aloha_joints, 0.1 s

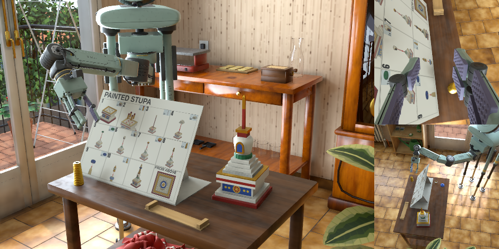R joints 2 102 81 55 130 105 -84, 918 -223 212, 54 42 -73, 61 -79 0, 46. Torso joints 578. Base. Camera 2326 -136 606, -94 15 -29, 17 99 -2
[0.032, 1.783, 1.409, 0.969, 2.267, 1.834, -1.473, 0.39, 0.578, 0.000, 0.000, 0.000]

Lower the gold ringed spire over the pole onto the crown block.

[0.127, 1.724, 1.443, 0.857, 2.286, 1.797, -1.522, 0.39, 0.578, 0.000, 0.000, 0.000]
